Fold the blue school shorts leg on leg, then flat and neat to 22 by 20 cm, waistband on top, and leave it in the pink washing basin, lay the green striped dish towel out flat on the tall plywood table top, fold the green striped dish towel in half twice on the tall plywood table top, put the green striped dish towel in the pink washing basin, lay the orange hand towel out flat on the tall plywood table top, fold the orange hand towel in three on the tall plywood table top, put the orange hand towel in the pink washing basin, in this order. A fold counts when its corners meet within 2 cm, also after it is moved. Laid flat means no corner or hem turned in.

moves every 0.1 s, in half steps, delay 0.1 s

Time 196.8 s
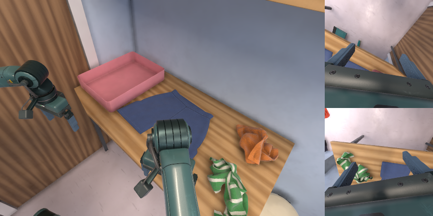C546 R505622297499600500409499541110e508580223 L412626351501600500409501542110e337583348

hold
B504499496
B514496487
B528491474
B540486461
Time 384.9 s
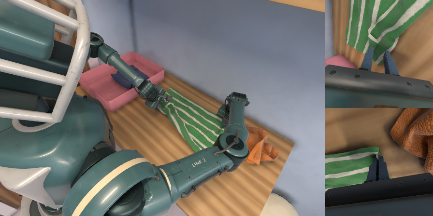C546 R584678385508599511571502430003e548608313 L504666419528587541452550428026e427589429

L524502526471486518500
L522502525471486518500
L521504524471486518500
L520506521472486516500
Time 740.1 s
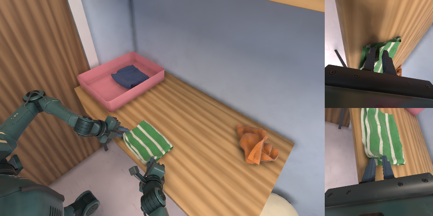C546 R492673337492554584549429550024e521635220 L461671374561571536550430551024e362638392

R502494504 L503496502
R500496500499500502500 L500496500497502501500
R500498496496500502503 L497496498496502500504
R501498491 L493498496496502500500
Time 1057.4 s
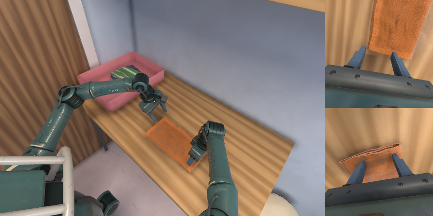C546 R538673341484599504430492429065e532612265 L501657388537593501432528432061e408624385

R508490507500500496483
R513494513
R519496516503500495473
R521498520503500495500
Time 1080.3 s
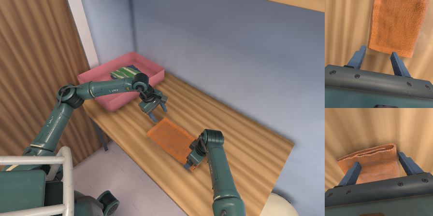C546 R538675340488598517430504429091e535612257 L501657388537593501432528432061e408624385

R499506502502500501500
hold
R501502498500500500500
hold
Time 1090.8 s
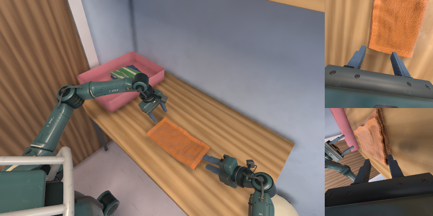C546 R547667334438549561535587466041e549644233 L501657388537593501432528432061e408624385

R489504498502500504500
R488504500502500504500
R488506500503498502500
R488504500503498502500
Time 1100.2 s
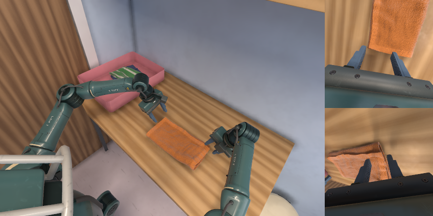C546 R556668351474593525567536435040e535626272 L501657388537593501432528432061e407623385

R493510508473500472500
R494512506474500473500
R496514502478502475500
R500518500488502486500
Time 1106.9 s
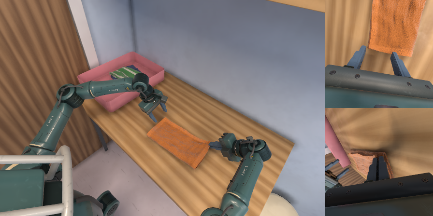C546 R559672357447567552548574453003e537640273 L501657388537593501432528432061e407623385

R500498500500500500510
R500496500500500500506
R499496502500500500504
hold
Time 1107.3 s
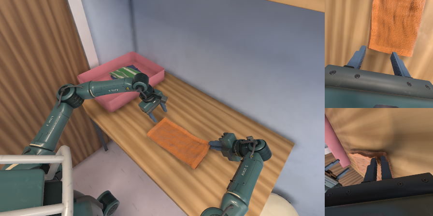C546 R559672357447567552548574453012e537640273 L501657388537593501432528432061e407623385

R502498497500500500503
R508498491
R512498488502500501504
R514498488
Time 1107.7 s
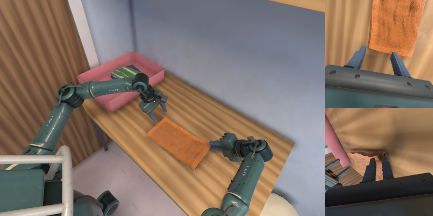C546 R560671355447567552548574453019e537640273 L501657388537593501432528432061e407623385

R515496483500500500507
R512492479
R511490478500500500510
R508488479502498501500
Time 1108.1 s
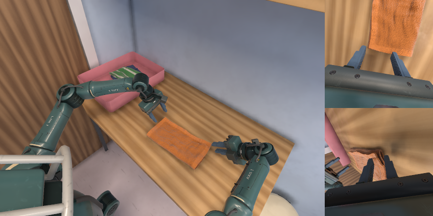C546 R563670351447567552548574453035e539639270 L501657388537593501432528432061e407623385

R503488479502498504515
R503486476502498504500
R500486477504496505518
R497486475504496505500
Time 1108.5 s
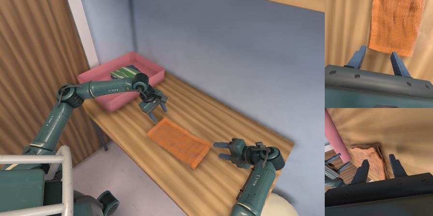C546 R564667347444564552547577456059e542639265 L501657388537593501432528432061e407623385

R493488473504496505517
R491486472504496505500
R489484472504496505516
R487484471504496505500
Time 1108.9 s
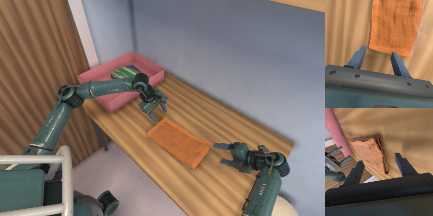C546 R562664341441561553545579460085e545639256 L501657388537593501432528432061e407623385

R486486473504498505512
R487488476503498502500
R488490481503498502504e507496469
R491492488e504492481
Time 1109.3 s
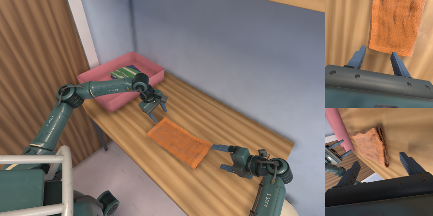C546 R559661336439558554544582463100e547639248 L501657388537593501432528432061e407623385

R495496492501498503500
hold
hold
hold
hold
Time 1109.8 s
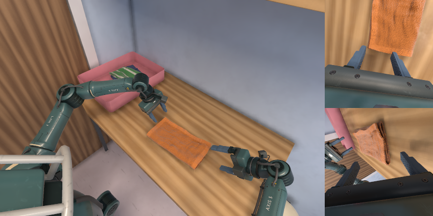C546 R558661335437557553544582463100e547639247 L501657388537593501432528432061e407623385

hold
hold
hold
R498500499
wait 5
R499500502500498496500
R498498503500496493497 L501500498
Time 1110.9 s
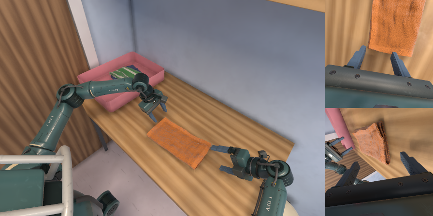C546 R558661335438558553545582464100e547638247 L501657388537593501432528432061e407623385

R495498504500492488500 L504502498501500503500
R495498504502490485496 L505502496
R492498505501486482500 L505502496501498503500
R490498508502484478497 L504502498501498503500
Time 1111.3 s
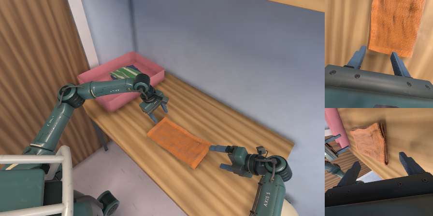C546 R557660336440563549555577468095e546636249 L502658387536593502432527432061e409623384

R489498510502482473500 L505504496
R489496510501480471496 L506504494502500504500
R488496509501480471500 L506506494502498504500
R489498510501480471497 L507504497502498504500
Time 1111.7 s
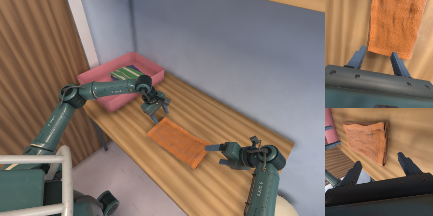C546 R555660338448575542574564478088e545632252 L503659386533594503432526431061e411622383

R489500510502478469500 L505504496502498504500
R488500512502478469496 L505506496501500505500
R489500510502478469500 L505506496
R489500510501478471497 L505506496501498503500
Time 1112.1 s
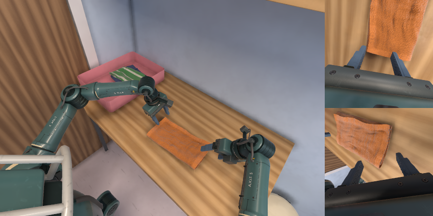C546 R552660340460585535589545492081e543628254 L504660386530595504432525431061e414622383

R489500510500476472500 L504506498502498504500
R492502509500474472500 L503506499
R494502510501472475500 L501506498501500503500
R493504515500472477495 L501506498501498503500
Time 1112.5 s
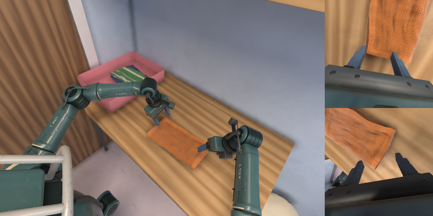C546 R550660342472591529596527510078e542625257 L505661385528596505432524431061e415622382

R495506516500472477500 L501504498501498503500
R495506516500470477497 L501504498501500503500
R496506514500470477500 L501506498501500503500
R497508517500470477497 L503506499501500503500
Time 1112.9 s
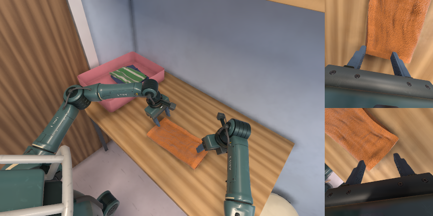C546 R549661346482595524595510531070e539624262 L505662385526596506432523431061e416622381

R497512517502470478500 L503506499501500503500
R496514514502470478500 L501508498501500503500
R497514512500472477500 L500510500501498503500
R496514514501472475495 L500510500501498503500
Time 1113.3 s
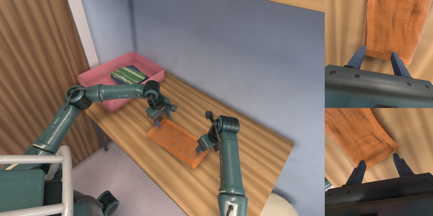C546 R549664349493597521586495551067e538623264 L506664385524597507432522430061e418622381

R497516512500470477500 L501510498501500503500
R498518511502472478500e497492501 L501512498501500503500
R498520508500476481500 L501514498
R497518505501482487500 L501516498
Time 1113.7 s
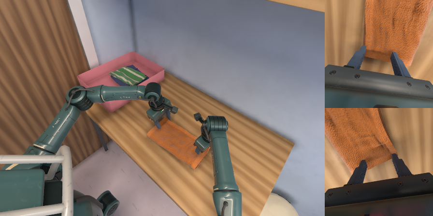C546 R548667351505598522572482567062e537622265 L506666384522597507432521430061e419623381

R498522503500490493500 L503520499502500501500
R499526502 L502524501
R497524501500500500500 L501522498
R500518500 L498516499
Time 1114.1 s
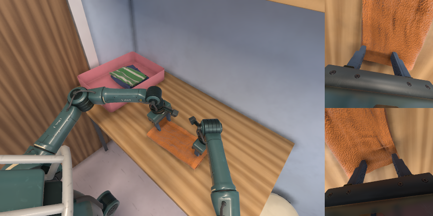C546 R548672352507597522568479570062e538624265 L506671384522597508432521430061e419625381

R500510500 L501508498
L500504500
hold
L500500500
hold
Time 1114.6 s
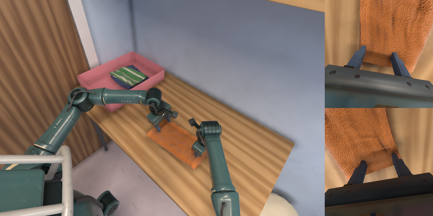C546 R548674352507597522569479570062e538625265 L506672384522597508432521430061e419625382

hold
L502500501
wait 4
R500502500 L502504501
R502504501
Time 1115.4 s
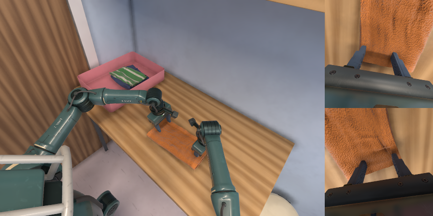C546 R548674352507597522568479570062e538625265 L506672384522597508432521430061e419625382

R502506501 L502506501
hold
R499504502 L500506500
R499504502
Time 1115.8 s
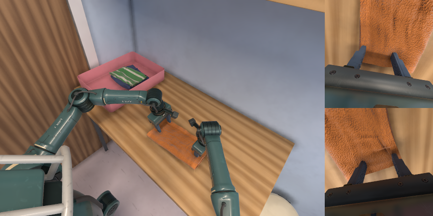C546 R548674352507597522569479570062e538625265 L506673384522597508431521430061e419626382

R502504501
L502504501500500500497
R500504500
hold
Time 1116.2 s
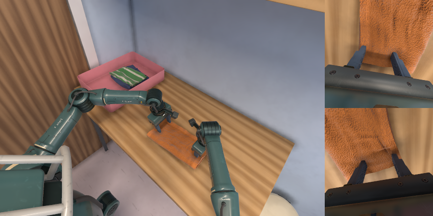C546 R548675352507597522569479570062e538625265 L507673384522597508431521430058e419626382

hold
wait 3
L500504500500500500503
R497504498
R492504493 L499504497
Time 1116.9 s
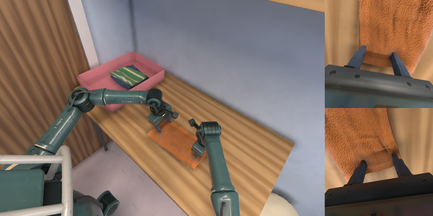C546 R548675352507597522569479570061e538625265 L507673384522597507431521430061e419626382

R490504489 L496504495500500500497
R488506486 L494506494
R488506486 L494506494
R488506486 L494506494500500500503
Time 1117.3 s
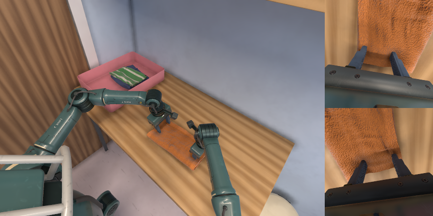C546 R545675349507597522569479570061e540625262 L506673383522597507431521430057e419626382

R488508486 L494506494
R488508486 L496506495
R490508489 L495506497
R494508494 L497506498
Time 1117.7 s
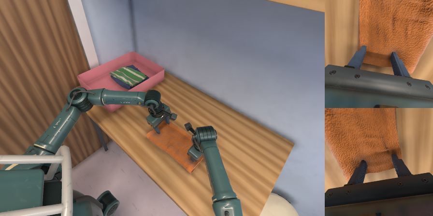C546 R543675347507597522569479570061e540624259 L505673382522597507431521430060e418626382

R498508496
hold
hold
hold
B496500500
